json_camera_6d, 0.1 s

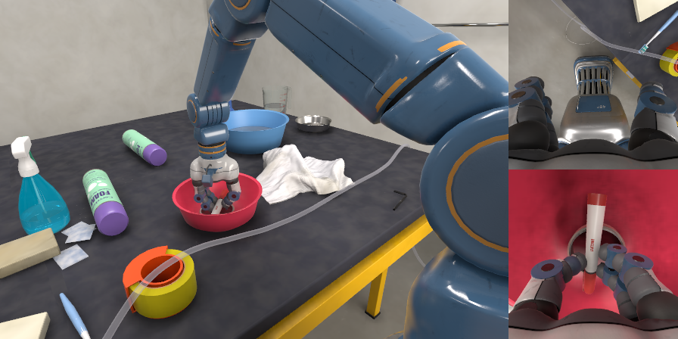R -85 72 740, 4 91 42, -99 -1 12, 11, tips 0 -19 116, 15 15 118, -15 14 118. L -234 115 164, 3 90 42, 12 -43 90, 115, tips 0 72 116, 15 -71 117, -15 -71 117. Camera 423, -3 -90 -42
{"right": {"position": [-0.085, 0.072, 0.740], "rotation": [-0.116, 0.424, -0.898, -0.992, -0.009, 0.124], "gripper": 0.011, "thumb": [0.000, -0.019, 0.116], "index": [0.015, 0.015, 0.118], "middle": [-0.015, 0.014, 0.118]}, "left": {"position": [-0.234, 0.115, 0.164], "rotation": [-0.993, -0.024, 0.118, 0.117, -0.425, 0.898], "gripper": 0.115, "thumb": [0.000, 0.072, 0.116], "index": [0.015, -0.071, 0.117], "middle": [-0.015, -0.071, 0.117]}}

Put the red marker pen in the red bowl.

{"right": {"position": [-0.085, 0.076, 0.742], "rotation": [-0.116, 0.425, -0.898, -0.992, -0.010, 0.124], "gripper": 0.000, "thumb": [0.000, -0.013, 0.112], "index": [0.015, 0.008, 0.114], "middle": [-0.016, 0.008, 0.114]}, "left": {"position": [-0.234, 0.115, 0.164], "rotation": [-0.993, -0.024, 0.118, 0.117, -0.425, 0.898], "gripper": 0.115, "thumb": [0.000, 0.072, 0.116], "index": [0.015, -0.071, 0.117], "middle": [-0.015, -0.071, 0.117]}}
